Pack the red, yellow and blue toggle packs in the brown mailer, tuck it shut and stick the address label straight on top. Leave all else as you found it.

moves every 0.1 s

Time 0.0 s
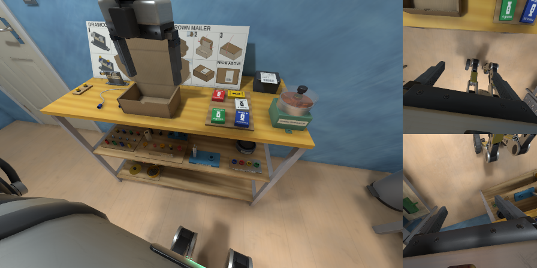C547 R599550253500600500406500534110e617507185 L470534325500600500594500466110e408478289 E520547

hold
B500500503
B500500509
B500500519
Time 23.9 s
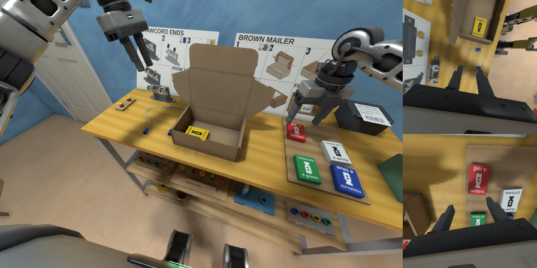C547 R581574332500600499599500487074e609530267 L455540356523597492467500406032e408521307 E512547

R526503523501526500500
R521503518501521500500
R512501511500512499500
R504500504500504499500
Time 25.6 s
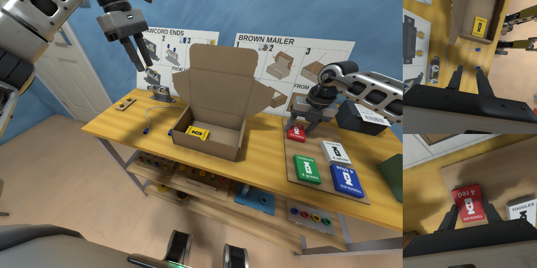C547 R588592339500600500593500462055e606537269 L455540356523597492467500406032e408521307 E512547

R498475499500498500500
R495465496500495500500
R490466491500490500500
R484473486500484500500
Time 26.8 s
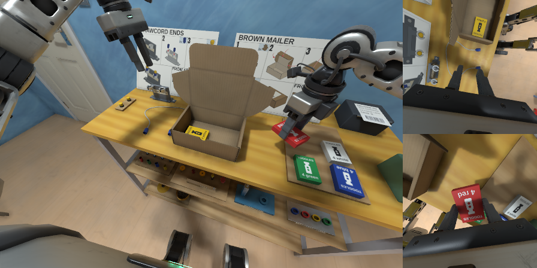C547 R562571316500600500586499551055e611530265 L455540356523597492467500406032e408521307 E512547

R468495484500474500500
R464497492500476501500
R459499501499478501500
R455500512499480500500
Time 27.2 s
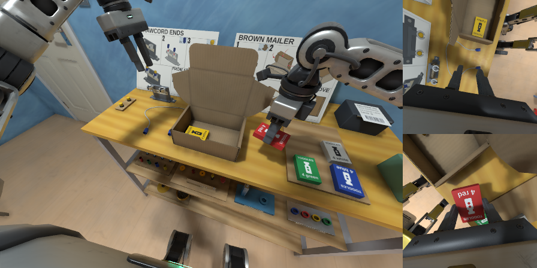C547 R545570314500600499563501578055e604530272 L455540356523597492467500406032e408521307 E512547

R452502520500482500500
R450503525501484500500
R449503526501484500500
R454503525501486500500
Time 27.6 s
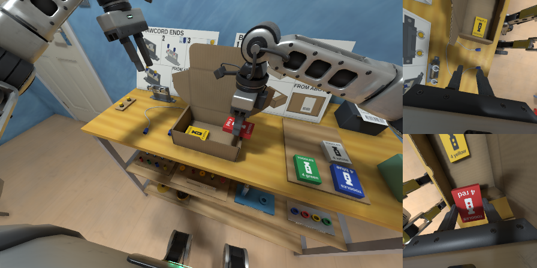C547 R524571325501600499542500591055e586529286 L455540356523597492467500406032e408521307 E512547

R462502521501489501500
R478501512501493501500
R493500505
R500500501
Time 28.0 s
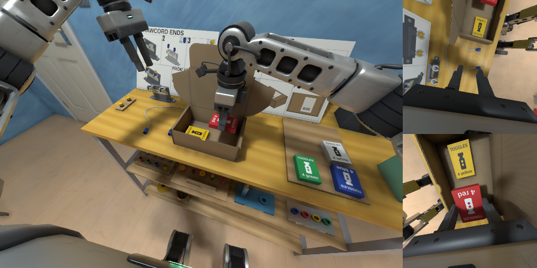C547 R516572329500600500534500594055e575529290 L455540356523597492467500406032e408521307 E512547

hold
R500502500
R500512500
R500523500
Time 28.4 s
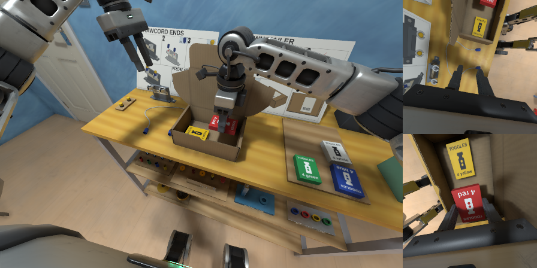C547 R516575329500600500534500594055e575530290 L455540356523597492467500406032e408521307 E512547

R500532500
R500535500
R501533500
R501527500
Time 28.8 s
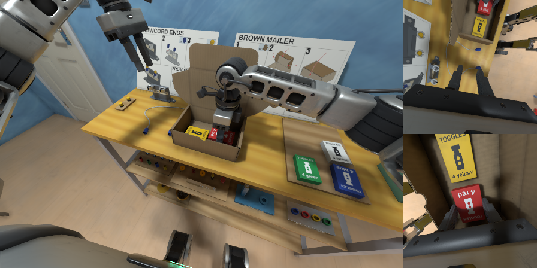C547 R516589329500600500534500594055e575537289 L455540356523597492467500406032e408521307 E512547

R500520500
R500514500500500500513
R500508500
hold
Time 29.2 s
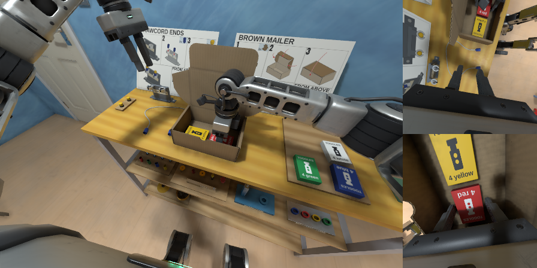C547 R516595329500600500534500594068e575540289 L455540356523597492467500406032e408521307 E512547

hold
R500497500
R500482500
R501465500
R504456497500502500500
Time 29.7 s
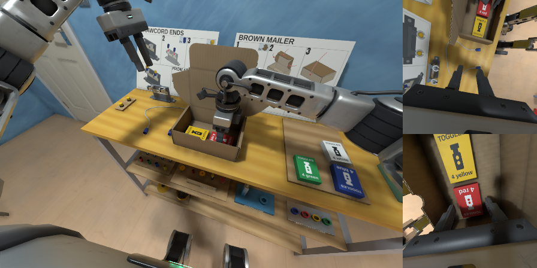C547 R516587329500600500534500594068e576536289 L455540356523597492467500406032e408521307 E512547

R510457494500504500500
R522466488500507500500
R534477481499510500500
R545488476499514500500
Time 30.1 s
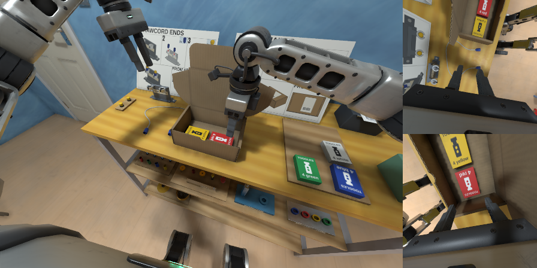C547 R525572324500600500543500590068e585530286 L455540356523597492467500406032e408521307 E512547

R551495473500516500500
R553498471500518500500
R552500472499519500500
R549501475499521500500
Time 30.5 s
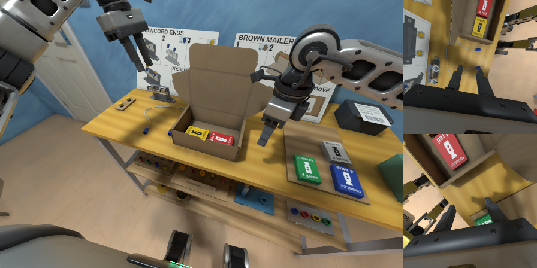C547 R547570312500600501565500576068e605530272 L455540356523597492467500406032e408521307 E512547

R547502478499524500503
R545503480499527500500e528498461
R543503483499528500500
R541504484499529499500
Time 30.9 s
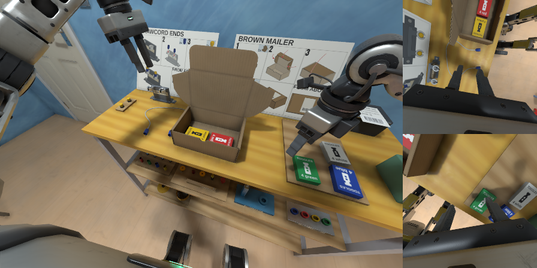C547 R567573304499600501589500546071e618531254 L455541356523597492467500406032e408522307 E512547

R541505485499529499500
R541504486500530500500
R541504485500530500500
R541504485500529500503
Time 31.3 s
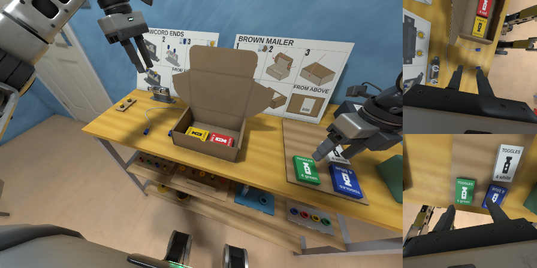C547 R584574297500600500600500502071e624531238 L455541356523597492467500406032e408522307 E512547

R540503486500529500500
R536503487500527499500
R530503489499522499500
R518502494500513500500
